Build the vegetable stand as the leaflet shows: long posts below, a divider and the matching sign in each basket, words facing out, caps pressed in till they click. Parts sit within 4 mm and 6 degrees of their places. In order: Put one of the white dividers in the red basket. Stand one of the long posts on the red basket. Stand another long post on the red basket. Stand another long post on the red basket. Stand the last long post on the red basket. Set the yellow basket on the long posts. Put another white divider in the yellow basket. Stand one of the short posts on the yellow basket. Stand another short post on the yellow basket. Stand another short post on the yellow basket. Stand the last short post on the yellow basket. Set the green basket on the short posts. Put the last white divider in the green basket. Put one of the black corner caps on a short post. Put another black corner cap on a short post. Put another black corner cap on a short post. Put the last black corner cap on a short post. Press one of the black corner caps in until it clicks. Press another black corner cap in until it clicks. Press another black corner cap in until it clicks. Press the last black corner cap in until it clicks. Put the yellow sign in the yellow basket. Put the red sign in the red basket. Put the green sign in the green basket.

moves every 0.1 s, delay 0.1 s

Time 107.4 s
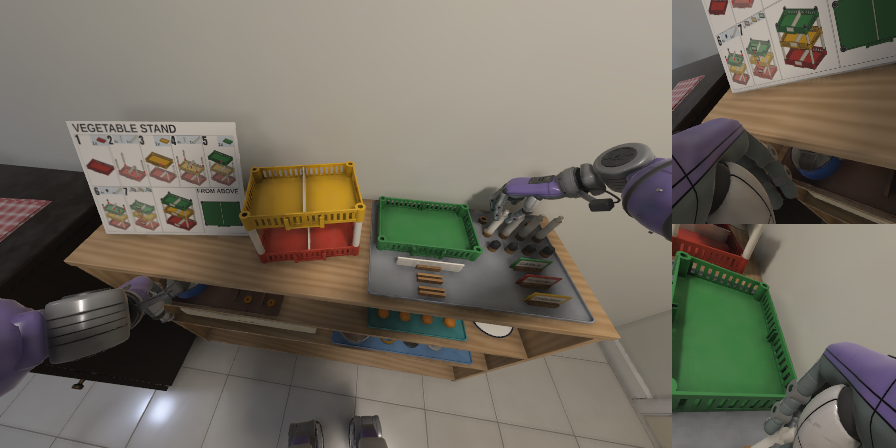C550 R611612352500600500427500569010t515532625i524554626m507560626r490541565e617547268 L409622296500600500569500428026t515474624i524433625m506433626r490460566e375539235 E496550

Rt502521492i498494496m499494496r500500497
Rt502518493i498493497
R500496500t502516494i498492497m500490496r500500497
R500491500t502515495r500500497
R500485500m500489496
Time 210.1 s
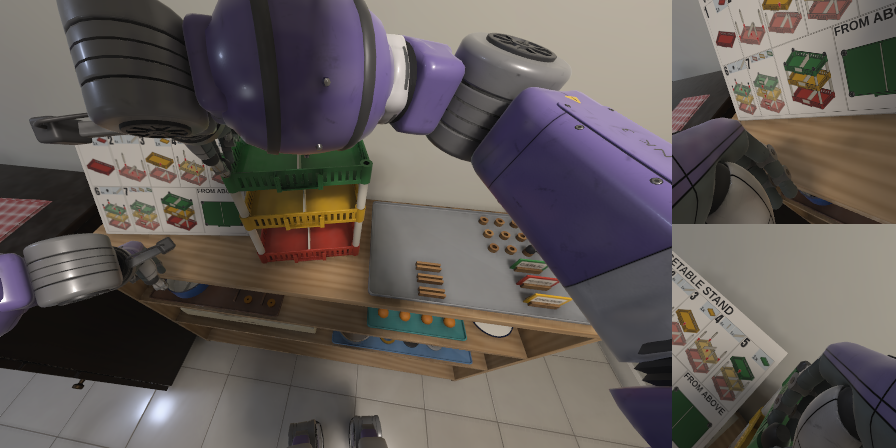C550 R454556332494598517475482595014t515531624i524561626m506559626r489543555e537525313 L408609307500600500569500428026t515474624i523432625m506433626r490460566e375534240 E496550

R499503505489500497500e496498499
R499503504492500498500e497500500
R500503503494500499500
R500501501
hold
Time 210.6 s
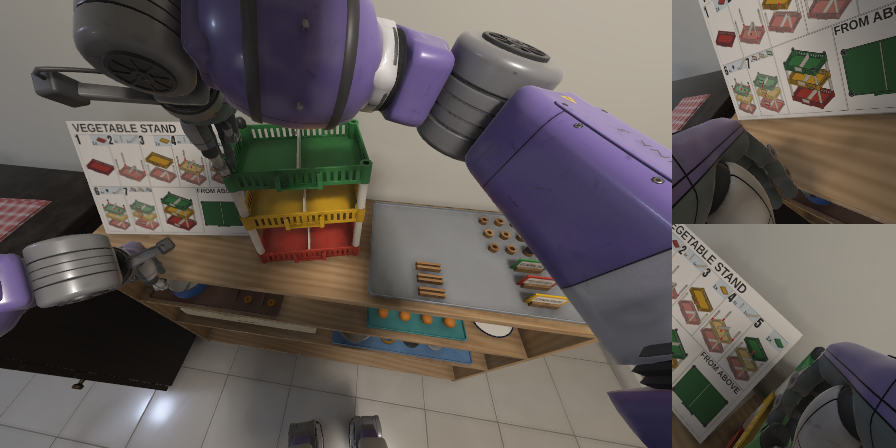C550 R454557333498600503475496597014t515531624i524561626m506559626r489543555e536524312 L408609307500600500569500428026t515474624i523432625m506433626r490460566e375534240 E496550

hold
Rt500515496
Rt500507498i499494498m500497498
R500500501t500500499i500501500m500501500
Rt500499500
Rt500499500i500502500m500502500
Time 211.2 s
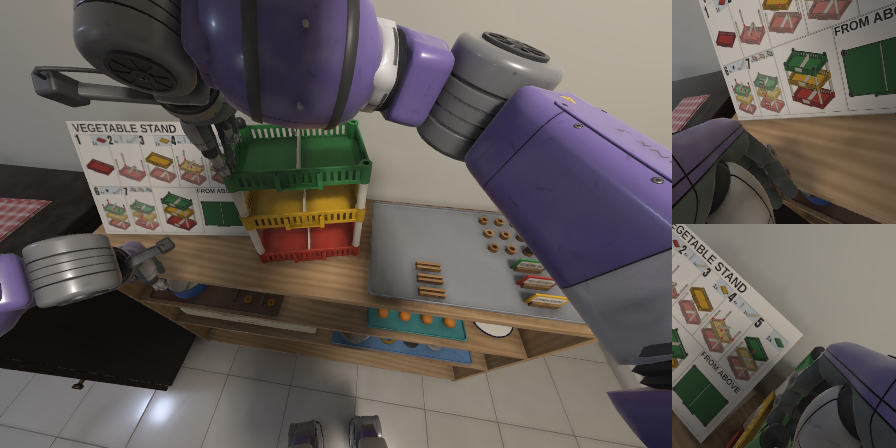C550 R454557333498600503475496597017t515529624i525562626m506559625r489543555e536524312 L408609307500600500569500428026t515474624i523432625m506433626r490460566e375534240 E496550

Rt500499500i500502500m500503500
Rt500498500i500503500m500504500
Rt500491500i499509500m500511500r500498504
R500498500t500487500i499513500m500515500r501497506
R501490500t500490500r501498508
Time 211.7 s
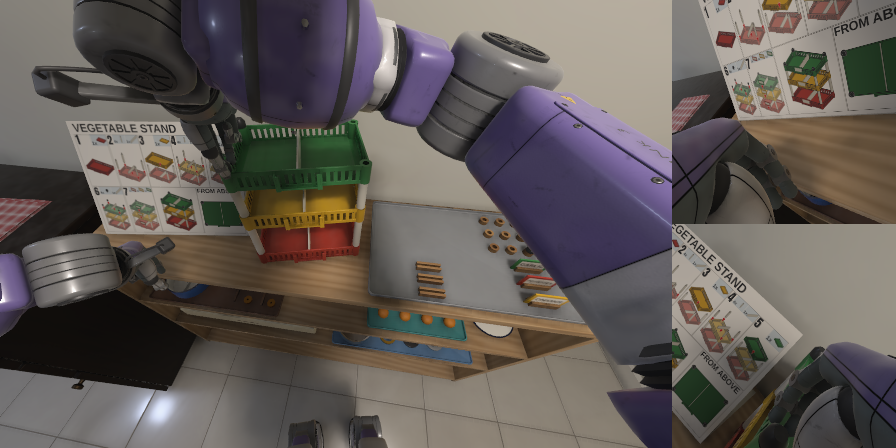C550 R454557333498600504475496597030t515523624i524569626m506568625r489542558e536524312 L409609307500600500569500428026t515474624i523432625m506433626r490460566e375534239 E496550

R504482499t500495500
R519483496500498499500t500499500r500500504
R537488494500497499500e536494503
R550496492500496500500r500500502e553490501
R555500491499495500500e559493497
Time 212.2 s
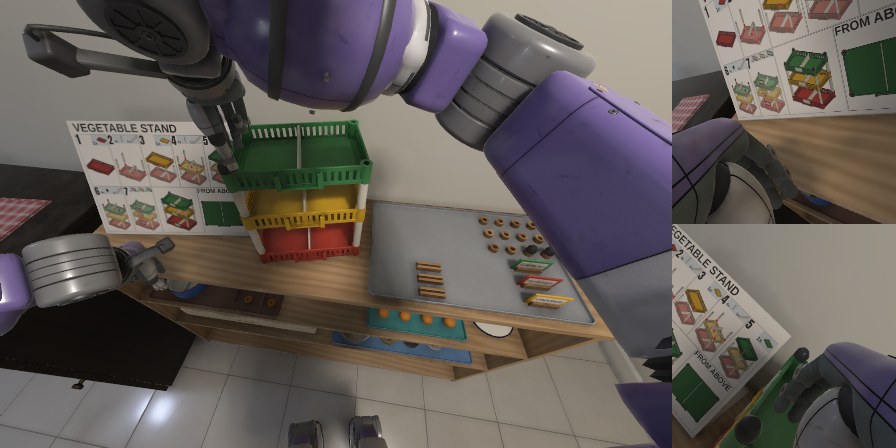C550 R467550331498600504471496596046t515516624i524577626m506577625r490540565e549520313 L409609307500600500569500428026t515474624i523432625m506433626r490460566e375534239 E496550

R556503490499494499500e559501494
R554504490499495499500e558509491
R556505490499495499500e559510485
R555504491499495500500e559509479
R556505491499495500500e560510473
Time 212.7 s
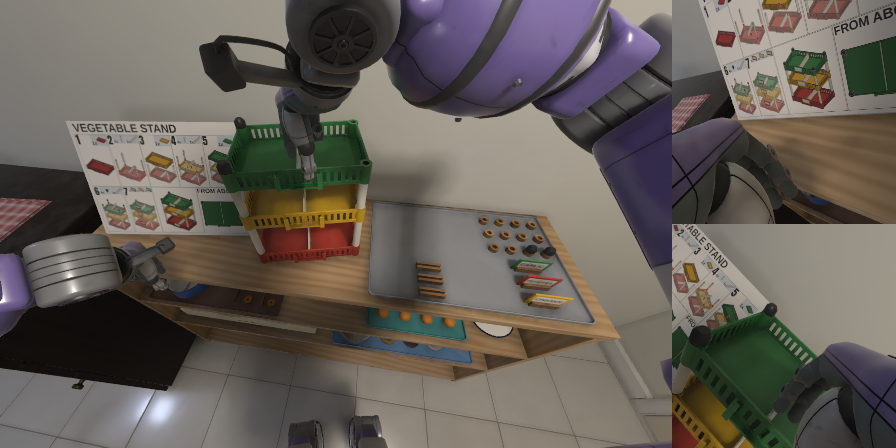C550 R494552326498600503462496593046t515516624i524577626m506577625r490540566e581523306 L409609308500600500569500428026t515474624i523432625m506433626r490460566e375534240 E496550

R556506493499495499500e556515469
R555502499499495499500e552514464
R555501505499495499500
R554501505499495499500
R555503503500495499500
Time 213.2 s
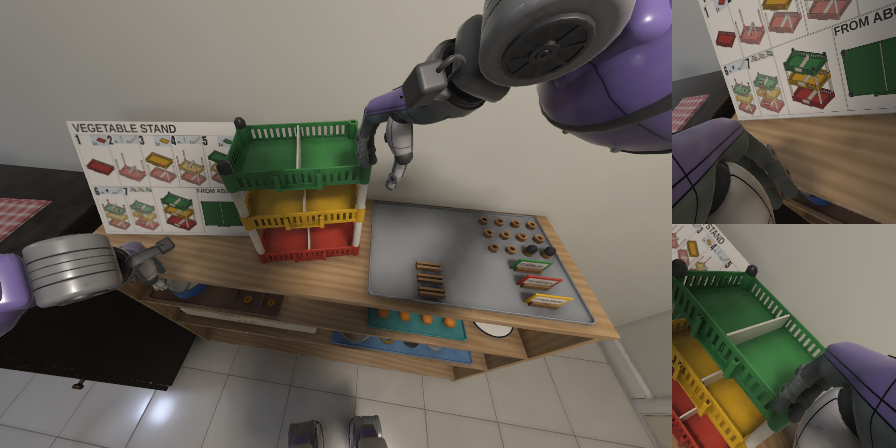C550 R526553325499600502453498588046t515516624i524577626m506577625r490540566e608529286 L408609307500600500569500428026t515474624i523432625m506433626r490460566e375534239 E496550

R555505498500495500500
R555507494499496500500
R555507494499496499500
R555507497500495499500
R555506501500495499500
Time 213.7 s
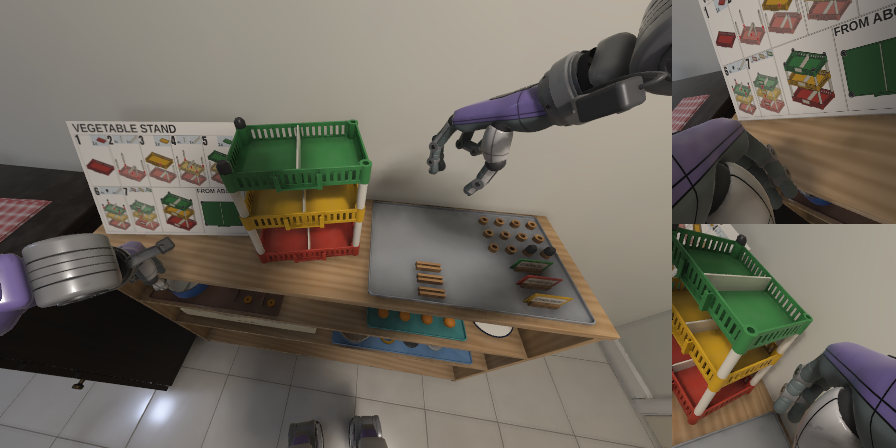C550 R552556323499600501446498584046t515516624i524577626m506577625r490540566e624529256 L408609307500600500569500428026t515474624i523432625m506433626r490460566e375534240 E496550

R556505505500495500500
R555505508499495500500
R555505510499496499500
R554504511500496499500
R554504511500495499500
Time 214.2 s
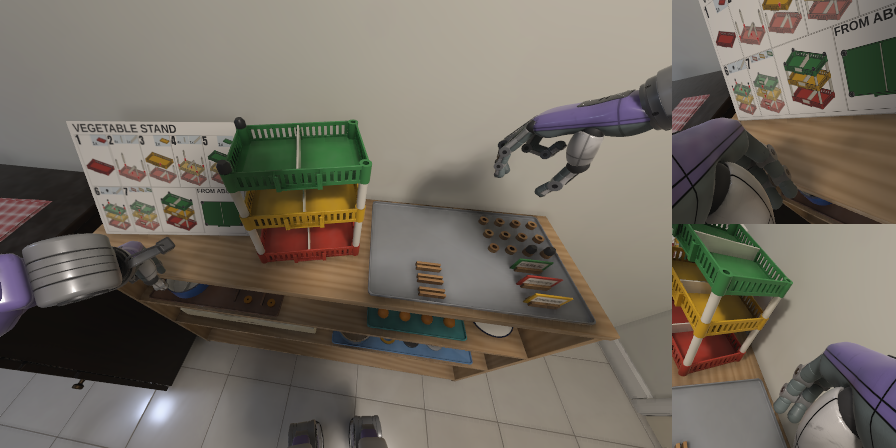C550 R582559326499600501440499580046t515516624i524577626m506577625r490540566e626527241 L408609307500600500569500428026t515474624i523432625m506433626r490460566e375534239 E496550

R555505511500495499500
R555506512500495499500
R554509512500495499500
R551515511500496499500
R546526510500496499500
